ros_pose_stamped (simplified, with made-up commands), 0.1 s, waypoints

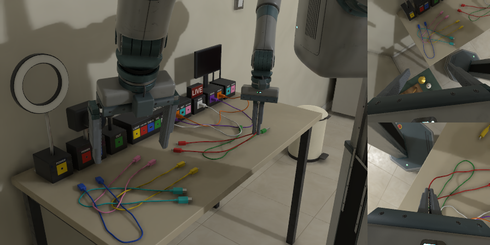R 139 -400 830, 3 9 -100, 96 -28 0, 3. L 506 187 1072, 15 -31 -94, -89 -45 0, 128. Base. Camera 397 848 1425, 1 -91 -41, -100 -1 0
right_pose: {position: {x: 0.1390, y: -0.4001, z: 0.8303}, orientation: {x: -0.800, y: -0.597, z: -0.038, w: 0.028}}
right_gripper: {position: 0.0035}
left_pose: {position: {x: 0.5062, y: 0.1870, z: 1.0723}, orientation: {x: 0.838, y: -0.517, z: 0.149, w: 0.091}}
left_gripper: {position: 0.1280}
base: {forward: 0.0000, left: 0.0000, turn_left: 0.000}

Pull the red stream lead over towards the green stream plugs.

right_pose: {position: {x: 0.0839, y: -0.4304, z: 0.7823}, orientation: {x: -0.800, y: -0.599, z: -0.037, w: 0.028}}
right_gripper: {position: 0.0047}
left_pose: {position: {x: 0.5060, y: 0.1871, z: 1.0724}, orientation: {x: 0.839, y: -0.517, z: 0.148, w: 0.090}}
base: {forward: 0.0001, left: -0.0002, turn_left: 0.001}
